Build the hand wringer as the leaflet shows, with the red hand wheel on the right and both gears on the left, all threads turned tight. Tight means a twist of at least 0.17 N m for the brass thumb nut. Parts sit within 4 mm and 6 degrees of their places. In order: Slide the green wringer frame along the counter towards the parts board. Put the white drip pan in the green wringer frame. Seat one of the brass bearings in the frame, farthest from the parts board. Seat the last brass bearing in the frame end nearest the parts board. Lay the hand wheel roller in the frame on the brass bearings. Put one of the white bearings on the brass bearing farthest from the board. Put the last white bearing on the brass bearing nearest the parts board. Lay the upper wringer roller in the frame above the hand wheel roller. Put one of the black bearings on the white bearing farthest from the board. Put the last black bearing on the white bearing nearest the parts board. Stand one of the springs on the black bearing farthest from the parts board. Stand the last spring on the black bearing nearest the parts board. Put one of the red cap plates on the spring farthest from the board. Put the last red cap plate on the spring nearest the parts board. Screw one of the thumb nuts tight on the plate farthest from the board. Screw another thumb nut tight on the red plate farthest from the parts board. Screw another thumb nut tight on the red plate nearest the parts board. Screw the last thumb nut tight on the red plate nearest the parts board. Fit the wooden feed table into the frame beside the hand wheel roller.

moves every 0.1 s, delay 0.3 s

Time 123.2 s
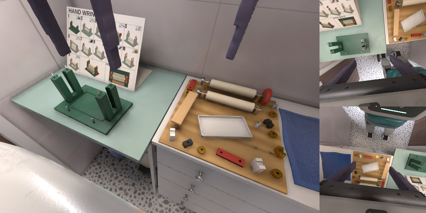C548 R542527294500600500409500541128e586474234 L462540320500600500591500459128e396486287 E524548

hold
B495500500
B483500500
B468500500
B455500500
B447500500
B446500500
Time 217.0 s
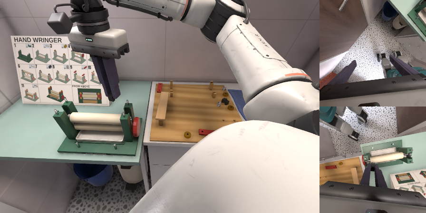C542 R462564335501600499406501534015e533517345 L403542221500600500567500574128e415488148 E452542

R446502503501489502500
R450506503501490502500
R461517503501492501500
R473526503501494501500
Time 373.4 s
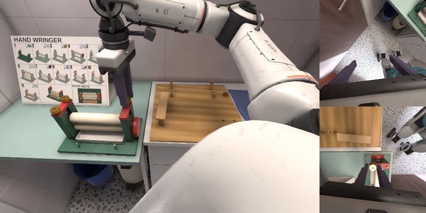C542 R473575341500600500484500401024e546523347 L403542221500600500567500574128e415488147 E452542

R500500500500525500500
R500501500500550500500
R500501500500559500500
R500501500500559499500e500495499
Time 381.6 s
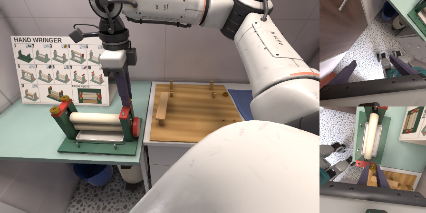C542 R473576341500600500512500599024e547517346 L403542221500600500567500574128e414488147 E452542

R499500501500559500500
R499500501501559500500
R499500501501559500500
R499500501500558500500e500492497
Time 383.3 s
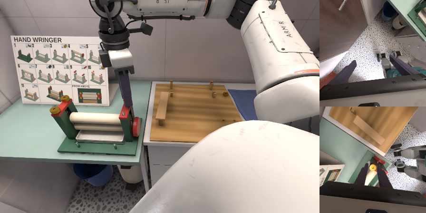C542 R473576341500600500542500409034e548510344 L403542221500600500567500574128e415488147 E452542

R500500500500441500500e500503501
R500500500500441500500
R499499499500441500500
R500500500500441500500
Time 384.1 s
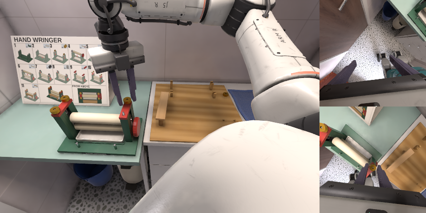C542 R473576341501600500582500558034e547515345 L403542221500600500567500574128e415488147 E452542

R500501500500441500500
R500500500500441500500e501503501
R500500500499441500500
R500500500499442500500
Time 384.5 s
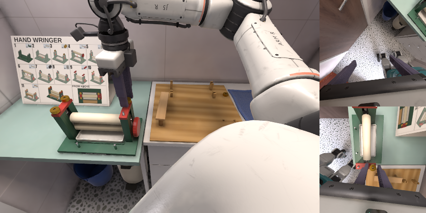C542 R473576341500600501507499600034e547517346 L403542221500600500567500574128e415488147 E452542

R500500500500442500500
R500500500500441500500e500504501
R500500500500441500500
R500500500500441500500
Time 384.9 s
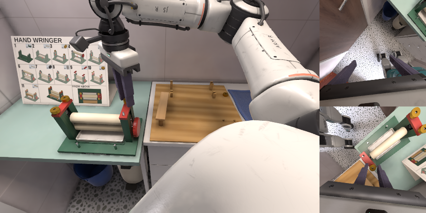C542 R473576341500600500428500569034e547519347 L403542221500600500567500574128e415488147 E452542

R500500500500441500500e499501500
R500500500500441500500
R500500500500442500500
R500500500500442500500
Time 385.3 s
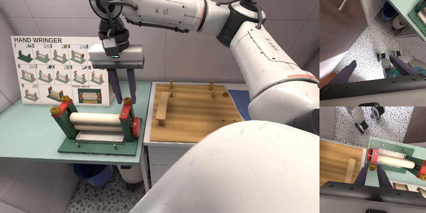C542 R473576341500600500401500487034e547522347 L403542221500600500567500574128e415488147 E452542

R500500500501441500500
R500500500501445500478e499500500
R500500500500466500500
R500500500500488500500
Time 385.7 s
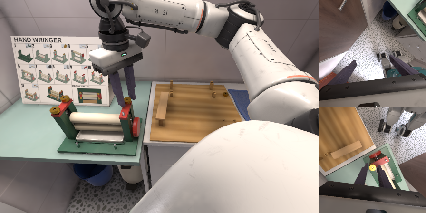C542 R473576341500600500447500416034e546523347 L403542221500600500567500574128e415488147 E452542

hold
hold
hold
hold
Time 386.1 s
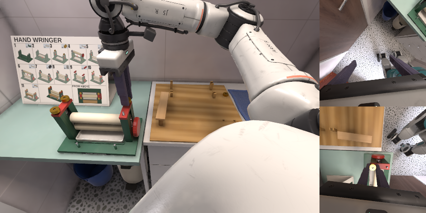C542 R473576341500600500486500401023e546523347 L403542221500600500567500574128e415488147 E452542

hold
R501501500500525500500
R501501500500550500500
R500501499500559499500
R500501499499559500500e500495499
R500501499499559500500
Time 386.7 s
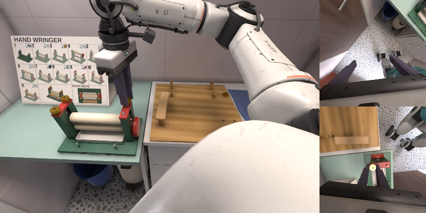C542 R473576341499600501461500408023e546523347 L403542221500600500567500574128e415488147 E452542

R500501499500560500500
R500501499500560500500
R500501499500560500500e502495499
R499501499500560501500
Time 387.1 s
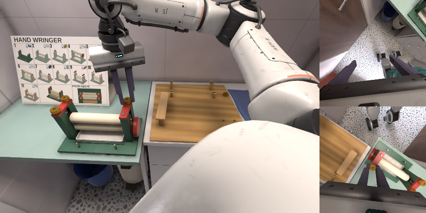C542 R473576341500600500404500472022e546522347 L403542221500600500567500574128e415488147 E452542

R499501499500560501500
R499501499500559501500e502496499
R499501499500559501500
R499501500500560500500
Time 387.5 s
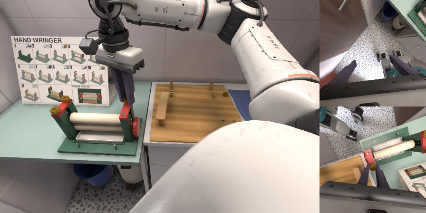C542 R473576341501600500419500558022e547520347 L403542221500600500567500574128e414488147 E452542

R499501500500560500500e501493498
R499501500500560500500
R499501500501560500500
R499501500501560500500
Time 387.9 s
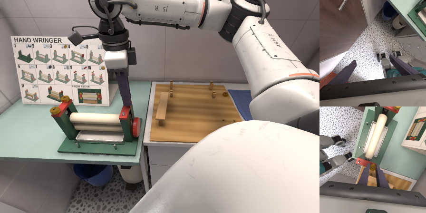C542 R473576341501600500495500600022e547519346 L403542221500600500567500574128e414488147 E452542

R499501500501559500500e501494498
R499501500501559500500
R499501500501560500500
R499501500500560500500e501493498
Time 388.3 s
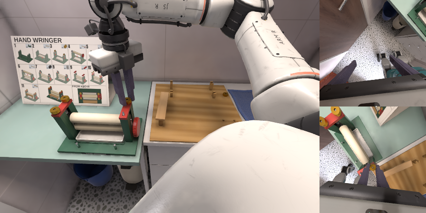C542 R473576341500600500575500566022e547516346 L403542221500600500567500574128e414488147 E452542

R499501500500556500512
R499501500500535500500
R500501500500512500500
hold
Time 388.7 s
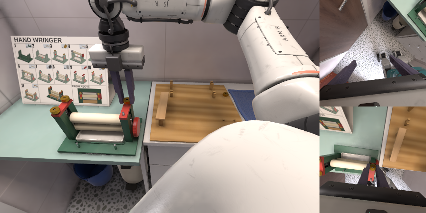C542 R473576341500600500599500484022e548513345 L403542221500600500567500574128e415488147 E452542

R500500501500500500500
hold
hold
hold
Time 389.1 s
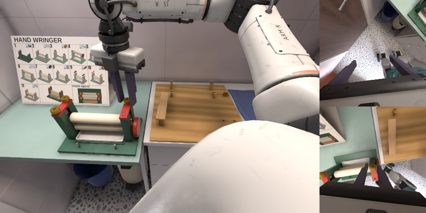C542 R473577341500600500593500464034e548512344 L403542221500600500567500574128e415488147 E452542

R500500500500476500500
R500500500500452500500
R500500500500443500500e500504501
R500500500500442500500
R499499500500442500500
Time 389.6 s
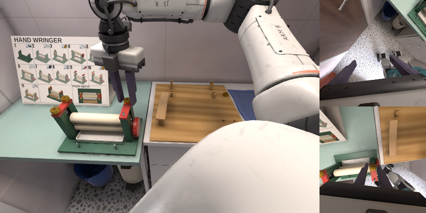C542 R473576341500600500597500477034e548513345 L403542221500600500567500574128e415488147 E452542

R500500500500442500500
R500500500500442500500e501503501
R500500500500443500500
R500500500500443500500
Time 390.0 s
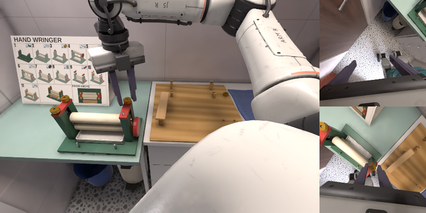C542 R473576341500600500581499559034e547515345 L403542221500600500567500574128e415488147 E452542

R500501500499442500500
R500500500499442500500e500504501
R500500500500442500500
R500499500500442500500
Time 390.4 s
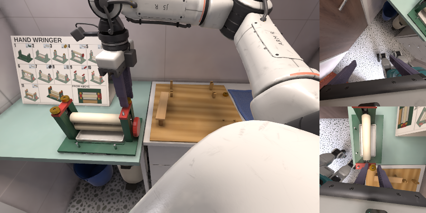C542 R473576341500600501508499600034e547517346 L403542221500600500567500574128e415488147 E452542

R500500500500443500500
R500501500500443500500e500503501
R500501500500442500500
R500500500500442500500
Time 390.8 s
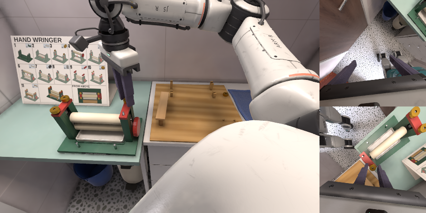C542 R473576341500600500428500570034e547520347 L403542221500600500567500574128e415488147 E452542

R500500500500443500500e499501500
R500500500500443500500
R500499500500442500500
R500500500500442500500
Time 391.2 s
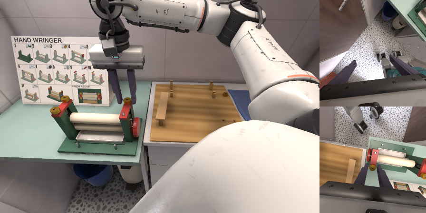C542 R473576341500600500400500491034e547522347 L403542221500600500567500574128e415488147 E452542

R500501500500446500478
R500500500501466500500
hold
hold
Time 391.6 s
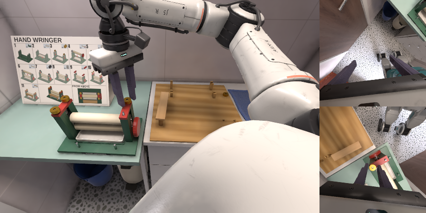C542 R473576341500600500443500418034e546523347 L403542221500600500567500574128e415488147 E452542

hold
hold
hold
hold
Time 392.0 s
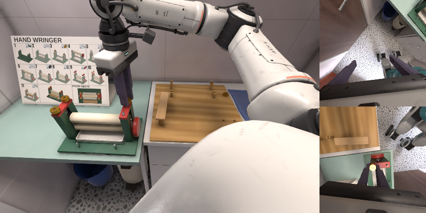C542 R473576341500600500469500405023e546524348 L403542221500600500567500574128e415488147 E452542

R500500500499524500500e500495499
R500500500499548500500
R500500500500556500500
R500500499500557500500
R500500499500558500500e501495499
R500500499500557500500
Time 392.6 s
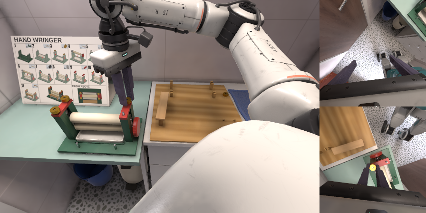C542 R473576341500600500438500421022e546523347 L403542221500600500567500574128e415488147 E452542

R500500499500557500500
R500500499500557500500e501495499
R499500499500557500500
R499500499500558500500
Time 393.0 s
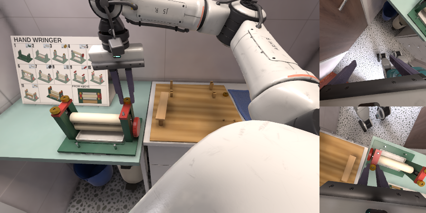C542 R473576341500600500400500495022e547521347 L403542221500600500567500574128e415488147 E452542

R499500499500558500500
R499500500500557500500e502493498
R499500500500557500500
R499500500500557500500
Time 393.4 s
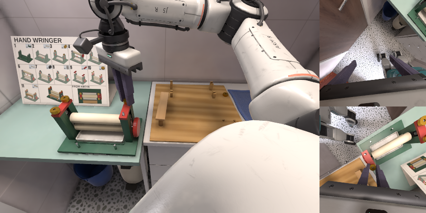C542 R473576341500600500432500573022e547520347 L403542221500600500567500574128e414488147 E452542

R499500500500557500500
R499500500501555500500
R499500500501542500500e501494498
R499500500500528501500
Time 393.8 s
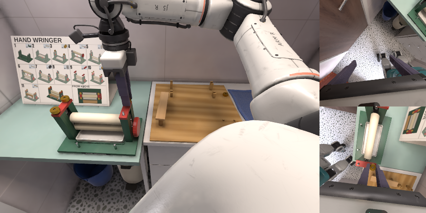C542 R473576341501600500510500599022e547517346 L403542221500600500567500574128e414488147 E452542

R500500500500498500500
hold
hold
hold
